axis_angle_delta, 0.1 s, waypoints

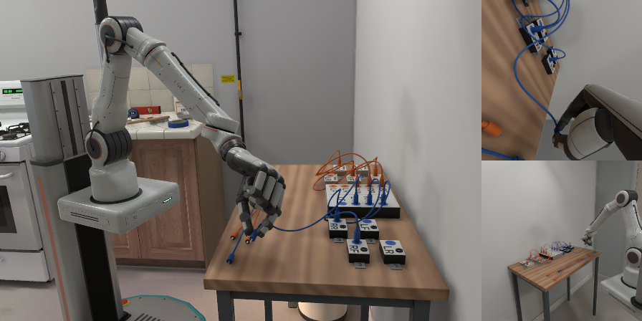R 683 -167 946, 15 -67 -72, 99 11 9, 0, tips 21 53 175, 23 81 177, 10 64 89, -14 60 80, -31 60 72. Base. Camera 1088 -894 1347, -49 83 -28, 87 50 -6

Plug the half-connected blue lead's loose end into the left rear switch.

position: 1.4 0.8 2.7; rotation: 0.96 -0.06 -0.27 7.4; thumb: 0.1 0.9 -0.3; index: 0.2 -1.0 -0.3; middle: 0.0 0.0 0.0; ring: 0.0 0.1 -0.1; little: 0.1 0.0 0.0
base: 0.0 0.0 0.0
